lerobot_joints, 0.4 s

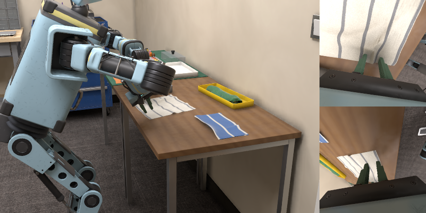R joints 108 48 -108 144 -146 67 13, 370 -108 826, 42 34 -84, -90 0 -44, 21. L joints 103 41 -94 119 -107 74 1, 417 119 796, 3 -16 -99, -98 -19 0, 34. Torso joints 387. Base. Camera -32 -1584 1381, 28 90 -34, 95 -30 -1
{"right_j1.pos": 107.5, "right_j2.pos": 47.9, "right_j3.pos": -108.3, "right_j4.pos": 144.0, "right_j5.pos": -146.3, "right_j6.pos": 66.8, "right_j7.pos": 13.5, "right_grip.pos": 19, "left_j1.pos": 103.1, "left_j2.pos": 40.8, "left_j3.pos": -94.2, "left_j4.pos": 119.4, "left_j5.pos": -107.2, "left_j6.pos": 74.2, "left_j7.pos": 0.7, "left_grip.pos": 31, "t1.pos": 387.5, "forward.pos": 0.0, "left.pos": 0.0, "turn_left.pos": 0.0}

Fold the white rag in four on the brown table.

{"right_j1.pos": 112.2, "right_j2.pos": 46.4, "right_j3.pos": -106.0, "right_j4.pos": 141.0, "right_j5.pos": -133.9, "right_j6.pos": 66.1, "right_j7.pos": 9.3, "right_grip.pos": 28, "left_j1.pos": 102.9, "left_j2.pos": 41.0, "left_j3.pos": -94.3, "left_j4.pos": 120.1, "left_j5.pos": -107.8, "left_j6.pos": 74.2, "left_j7.pos": 1.4, "left_grip.pos": 53, "t1.pos": 387.5, "forward.pos": 0.0, "left.pos": 0.1, "turn_left.pos": 0.0}
